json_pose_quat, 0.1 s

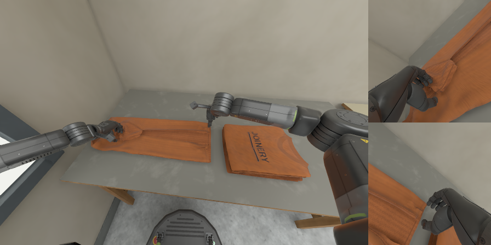R 554 -112 107, 0 0 -100, 100 -7 0, 39, tips 15 20 124, 21 74 125, 4 74 125, -13 73 121, -27 76 109. L 485 374 51, 15 5 -99, -98 14 -14, 38, tips 15 -20 125, 21 -73 126, 4 -73 125, -12 -74 122, -28 -75 109. Base. Head 2 44. Camera 96 5 578, 69 2 -73, 4 -100 0
{"right": {"position": [0.554, -0.112, 0.107], "rotation": [0.001, -0.733, -0.681, 0.001], "gripper": 0.039, "thumb": [0.015, 0.020, 0.124], "index": [0.021, 0.074, 0.125], "middle": [0.004, 0.074, 0.125], "ring": [-0.013, 0.073, 0.121], "little": [-0.027, 0.076, 0.109]}, "left": {"position": [0.485, 0.374, 0.051], "rotation": [0.074, -0.655, 0.751, -0.032], "gripper": 0.038, "thumb": [0.015, -0.020, 0.125], "index": [0.021, -0.073, 0.126], "middle": [0.004, -0.073, 0.125], "ring": [-0.012, -0.074, 0.122], "little": [-0.028, -0.075, 0.109]}, "base": [0.000, 0.000, 0.000], "head": [0.035, 0.768]}

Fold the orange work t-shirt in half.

{"right": {"gripper": 0.038, "middle": [0.004, 0.073, 0.125], "ring": [-0.012, 0.073, 0.121]}, "left": {"position": [0.486, 0.375, 0.056], "rotation": [0.070, -0.662, 0.746, -0.029], "thumb": [0.015, -0.021, 0.124], "index": [0.021, -0.074, 0.126], "little": [-0.028, -0.076, 0.109]}, "head": [0.032, 0.769]}
